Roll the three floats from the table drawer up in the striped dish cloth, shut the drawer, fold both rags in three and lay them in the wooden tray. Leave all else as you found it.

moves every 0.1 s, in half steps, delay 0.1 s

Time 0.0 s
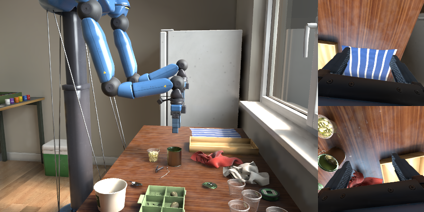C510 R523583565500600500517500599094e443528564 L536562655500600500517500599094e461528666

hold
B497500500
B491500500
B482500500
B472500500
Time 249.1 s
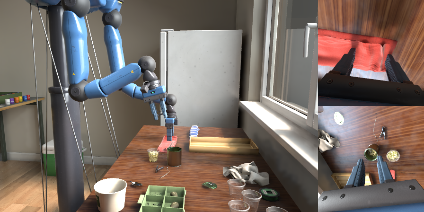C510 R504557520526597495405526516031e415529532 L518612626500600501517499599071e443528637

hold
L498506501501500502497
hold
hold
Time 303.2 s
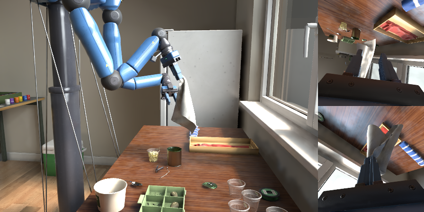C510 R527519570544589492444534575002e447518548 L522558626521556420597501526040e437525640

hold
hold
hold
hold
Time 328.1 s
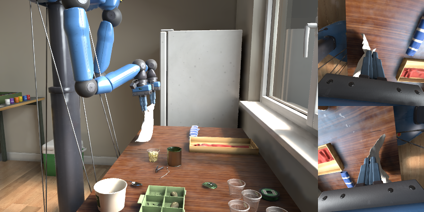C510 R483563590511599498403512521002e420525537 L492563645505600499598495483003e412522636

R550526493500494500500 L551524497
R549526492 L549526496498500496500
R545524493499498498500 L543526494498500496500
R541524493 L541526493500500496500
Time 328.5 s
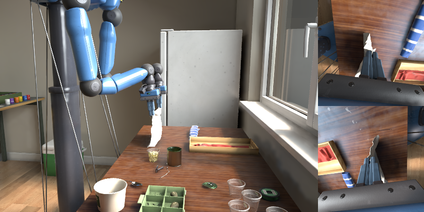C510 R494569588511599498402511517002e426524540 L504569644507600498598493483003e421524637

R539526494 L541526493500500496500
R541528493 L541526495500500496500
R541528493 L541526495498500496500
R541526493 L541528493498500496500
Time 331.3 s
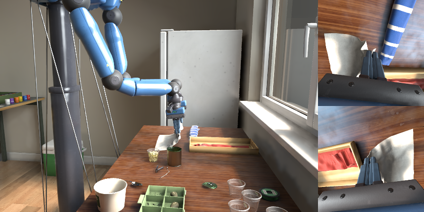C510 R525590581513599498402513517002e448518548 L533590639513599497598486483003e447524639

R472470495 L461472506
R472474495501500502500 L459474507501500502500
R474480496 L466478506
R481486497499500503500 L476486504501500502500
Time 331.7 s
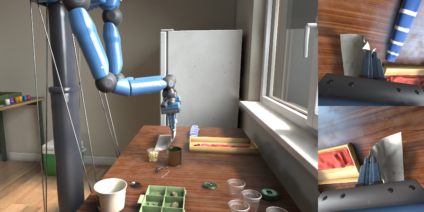C510 R519583580513599498402513517002e441521545 L524583641513599498598487483003e437525639

R488492499 L486494502
hold
hold
hold
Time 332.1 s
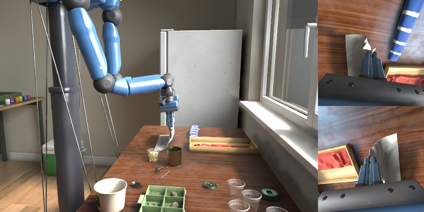C510 R517582580512599498402512517002e439521544 L522582641512599498598488483003e435525639

hold
R491504500 L491504500501500502500
R480510500501500502500 L479510503
R470520502502500504500 L467518506500500504500
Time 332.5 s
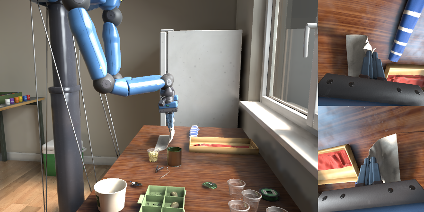C510 R515583580511599498402511517002e438522544 L520583642511599498598489483003e433525639

R462524504502500505500 L459524507501500506500
R458528503501500506500 L457528506501500506500
R458530503501500506500 L457530506501500506500
R460532504501500506500 L455532507501500508500
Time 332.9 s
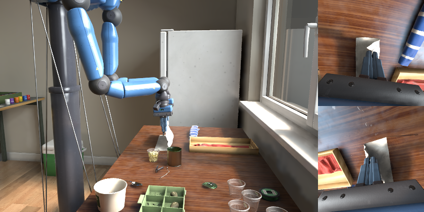C510 R506589580507600499402507517002e433523542 L510589643507600498598493483003e427525638

R460534504501500508500 L458532508503500507500
R460534504501498508500 L459534507502500505500
R465532505502500505500 L463534505501500506500
R473526503502500505500 L469526505501500506500
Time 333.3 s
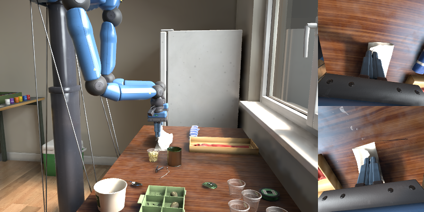C510 R498597581502600500401502517002e429524541 L501597645502600500599498483003e422524637

R481518502 L479518503
R492508501 L490510502501500502500
R498502501
hold
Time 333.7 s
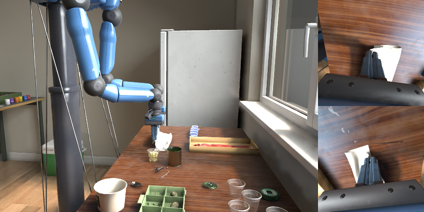C510 R495600582500600500401500517002e429524540 L498600645500600500599500483003e421524637

R500500500
R500500500499500503500
R500504500501500506500 L506500499
R502508499502500510500 L513504499
R504512498502500514500 L521508497
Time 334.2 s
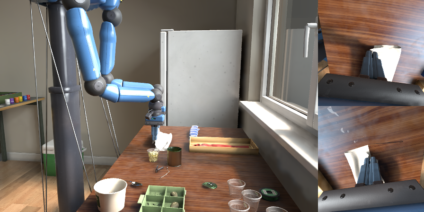C510 R495600582498600500401498517002e430524541 L499600645500600500599500483003e421524637

R505516498504500518500 L527512497
R507516497504500520500 L527516497
R508516499503500521500 L526518495
R508514499502500519500 L524518496
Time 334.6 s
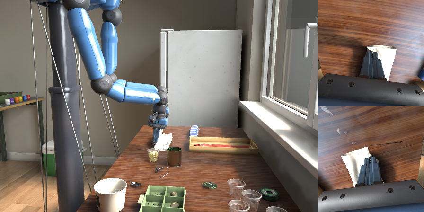C510 R496604581483598503403483517002e440521545 L505603644499600500599501483003e429525638

R510514498504500518500 L524520496
R513514499504500518500 L522522495
R513512499503500516500 L518522496
R510508498501500513500 L514518498
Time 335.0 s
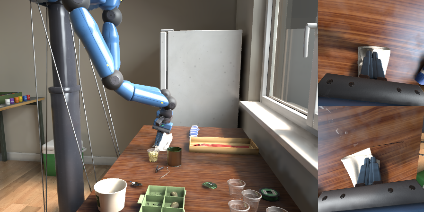C510 R499607581471595505406470516002e450517548 L510607643500600500599500483003e433525639

R505504498501500508500 L508512499
R502502499 L504506498
R500500500
hold
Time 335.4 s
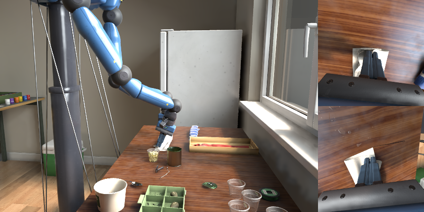C510 R500609581464593506408464516002e458513550 L512610643500600500599500483003e437525639

hold
hold
R500500500500500500512 L501504502500500500512
R500498500500500500518 L501506502500500500518
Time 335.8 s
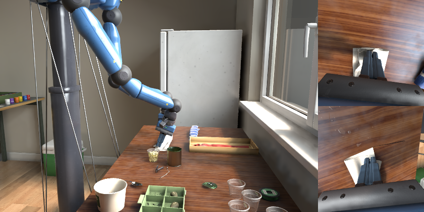C510 R500608581465593506408464516002e458513550 L512610643500600500599500483003e437525639

R502498499 L502504499
R505498498500500500524 L504504498500500500523
R508498499 L508502499
R506498499 L508500499
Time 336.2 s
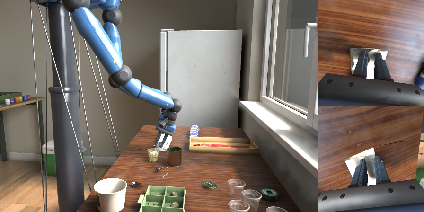C510 R501608580465593506408464516026e459512550 L513611643500600500599500483026e438525639

R504496500 L508498499
R504496498 L508498499
R504494498498500496500 L506498499
R504490498499500492500 L504496498
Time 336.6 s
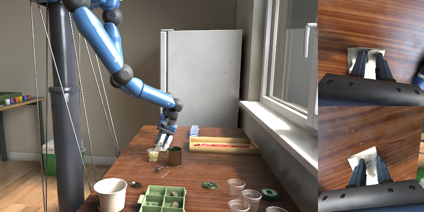C510 R502607580465593506408464516026e459512550 L514611643500600500599500483026e439525639

R503486501498500486500 L502484499
R501482502496500480500 L500472500
R496480500496500476500 L498464501
R496480500496500476500 L498462501
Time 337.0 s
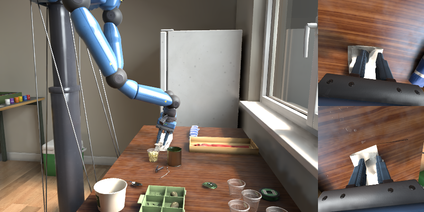C510 R503605580475597504405474516026e450517548 L515608643500600500599500483026e439525639

R496484500497500477500 L498470501
R496490502498500481500 L500480500
R498496501 L500490500
R500498500499500498500
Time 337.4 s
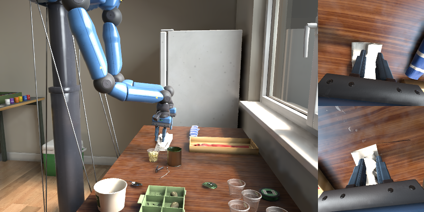C510 R502601580492600502402492517026e438521544 L515601643500600500599500483026e437525639

hold
hold
R499494498 L499500498500496500503
R498484496499500498503 L499500498500490500506
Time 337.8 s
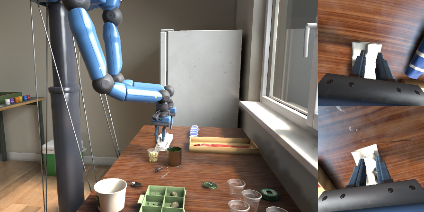C510 R502601580492600501402492517026e438522544 L515601643500600500599500483026e437525639

R499476494 L498498496500486500500
R500472491500500500505 L498498496500482500505
R500464489500500500500 L498500495500478500500
R501458487499500498509 L498500495500472500506
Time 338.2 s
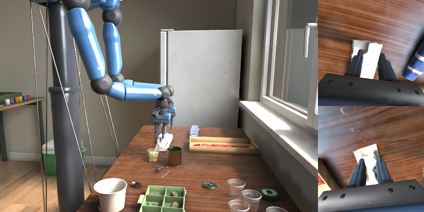C510 R502596579493600501402493517026e436522543 L514601642500600500600500493037e436525639

R503452483 L497500493500468500500
R505450481499500498504 L497500493500466500506
R506450478499500498500 L497500493500464500500
R506450473501500497505 L497500493500464500507
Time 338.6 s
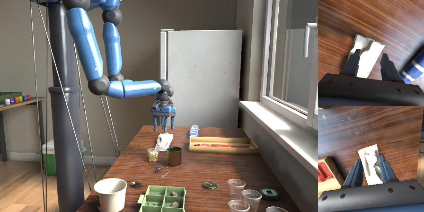C510 R502586575495600501402495517039e433523541 L514601641500600500599500517049e436525639

R509454470503500497500 L497500493500466500500
R513458466502500495505 L497500493500466500506
R521460462504500494500 L495502493500466500500
R525462458508500492505 L496502495500466500507
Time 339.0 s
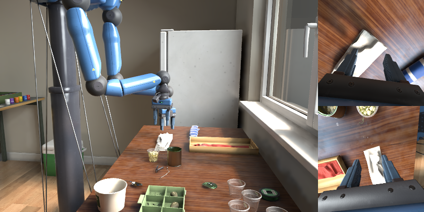C510 R504575569498600502401498517049e431523539 L513601639500600500590500543062e435525639

R530462454511498491500 L498502495500466500500
R535464452510498489504 L497502493500466500506
R539466450512500488500 L495502493500468500500
R544468450514500487505 L496500495500468500506
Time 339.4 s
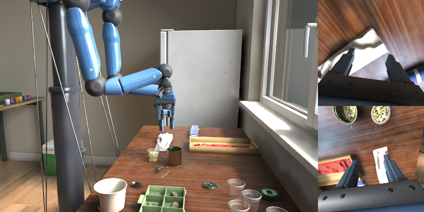C510 R511567559505599510401503516058e432524536 L512602638500600500576500566075e434525639

R546472451514498487500 L498502495500468500500
R549474452512498488505 L498504495500468500500
R550478454512500488500 L498504496500466500500
R548482459512500488504 L498506496500466500500
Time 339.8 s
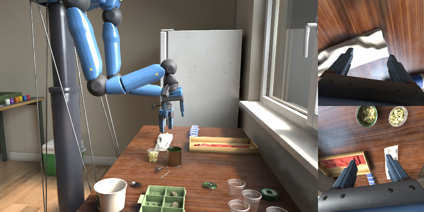C510 R523560546515596522402512516068e437523532 L512602636500600500554500584081e434525639

R547484464512498488500 L498508495500466500500
R548486466510498489504 L498510495500466500500
R551488467510498489500 L497512497500470500500
R552488470510498489504 L497512497500472500500
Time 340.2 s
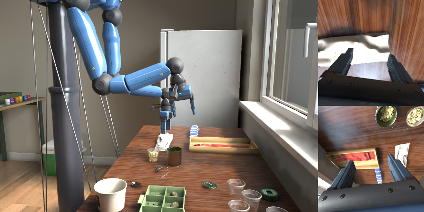C510 R532557539522593530403518516076e442521530 L511604635500600500533500594081e434525639

R555490471511498491500 L499510498500476500500
R555490471511498491505 L499508498500480500500
R558490472510498489500 L499506498500486500500
R560490473510496489503 L499504498500490500500
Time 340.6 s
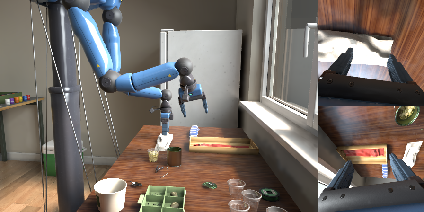C510 R544554532528588538404524516085e451518525 L511607635500600500514500599081e434525639

R557492475511496491500 L500506500
R554494478509498491503 L498508501
R551494482508498492500 L498512501
R546494484508498492500 L500514500
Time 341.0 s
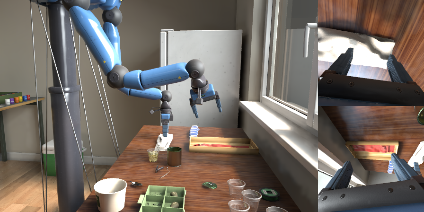C510 R557553527533582546406529516091e461512520 L511608635500600500510500600081e435525638

R536496488506498493500 L500514500
R529498492505498496503 L500514500
R523498492505498496500 L500512500
R517498495 L500508500
